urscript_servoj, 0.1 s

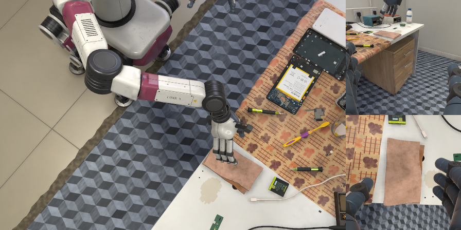R joints 127 36 62 74 -98 -57 121, 819 -299 133, 51 -11 -86, 15 -96 21, 89, tips 0 -54 145, 23 52 147, 0 52 147, -23 52 147. L joints 135 35 8 142 -75 70 53, 462 79 132, 52 -85 -7, -85 -52 -6, 126, tips 0 76 145, 23 -74 147, 0 -74 147, -23 -74 147. Torso joints 106. Camera 937 -771 1689, -20 27 -94, 80 60 -1
servoj([2.2121, 0.6202, 1.0811, 1.2926, -1.7055, -0.9887, 2.1196]) # right
rq_move(76) # right
set_thumb([0.000, -0.054, 0.145]) # right
set_index([0.023, 0.052, 0.147]) # right
set_middle([0.000, 0.052, 0.147]) # right
set_ring([-0.023, 0.052, 0.147]) # right
servoj([2.3560, 0.6084, 0.1314, 2.4865, -1.3041, 1.2192, 0.9186]) # left
rq_move(0) # left
set_thumb([0.000, 0.076, 0.145]) # left
set_index([0.023, -0.074, 0.147]) # left
set_middle([0.000, -0.074, 0.147]) # left
set_ring([-0.023, -0.074, 0.147]) # left
set_torso([0.106])

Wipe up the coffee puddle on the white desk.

servoj([2.2230, 0.6273, 1.0798, 1.3089, -1.6968, -1.0008, 2.1208]) # right
rq_move(75) # right
set_index([0.023, 0.053, 0.147]) # right
set_middle([0.000, 0.053, 0.147]) # right
set_ring([-0.023, 0.053, 0.147]) # right
servoj([2.3558, 0.6081, 0.1315, 2.4865, -1.3029, 1.2191, 0.9183]) # left
